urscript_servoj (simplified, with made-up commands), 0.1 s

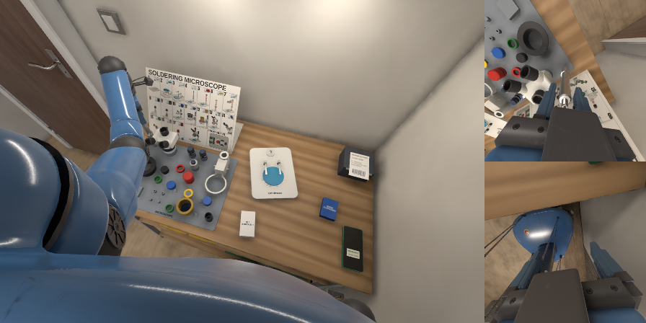R joints 8 -53 136 0 -80 -8, 136 -222 59, 5 0 -100, 0 -100 0, 94. L joints 38 45 58 0 -103 98, 550 589 190, 0 0 -100, 69 72 0, 36. Torso joints 743. Base. Camera 95 21 854, 49 15 -86, 30 -95 0
right: servoj([0.1422, -0.9187, 2.3662, 0.0079, -1.3972, -0.1451])
right: rq_move(0)
left: servoj([0.6707, 0.7874, 1.0119, -0.0025, -1.8032, 1.7072])
left: rq_move(159)
set_torso([0.743])
set_base([0.000, 0.000, 0.0000])

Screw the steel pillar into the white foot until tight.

left: servoj([0.6709, 0.7799, 0.9695, -0.0023, -1.7503, 1.7069])
